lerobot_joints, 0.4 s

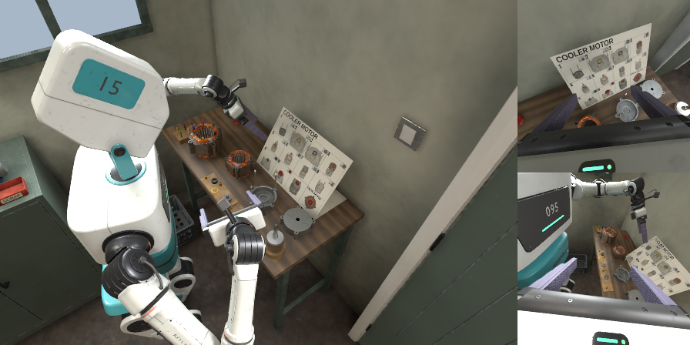R joints 44 45 -7 131 -64 88 -24, 307 -86 1170, -2 86 -51, 99 10 12, 128. L joints 74 74 -56 121 -107 77 47, 518 318 1084, 62 -9 -78, -1 -99 11, 128. Torso joints 383. Camera 243 -632 1891, 19 65 -73, 96 -28 0
{"right_j1.pos": 44.0, "right_j2.pos": 45.2, "right_j3.pos": -7.5, "right_j4.pos": 131.4, "right_j5.pos": -63.9, "right_j6.pos": 87.5, "right_j7.pos": -24.1, "right_grip.pos": 100, "left_j1.pos": 74.0, "left_j2.pos": 74.4, "left_j3.pos": -55.9, "left_j4.pos": 121.4, "left_j5.pos": -107.2, "left_j6.pos": 77.0, "left_j7.pos": 47.3, "left_grip.pos": 100, "t1.pos": 382.6}

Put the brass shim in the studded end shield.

{"right_j1.pos": 43.6, "right_j2.pos": 45.2, "right_j3.pos": -7.4, "right_j4.pos": 131.5, "right_j5.pos": -64.0, "right_j6.pos": 87.5, "right_j7.pos": -24.3, "right_grip.pos": 100, "left_j1.pos": 75.2, "left_j2.pos": 74.4, "left_j3.pos": -60.1, "left_j4.pos": 123.9, "left_j5.pos": -111.5, "left_j6.pos": 81.0, "left_j7.pos": 49.6, "left_grip.pos": 100, "t1.pos": 384.0}
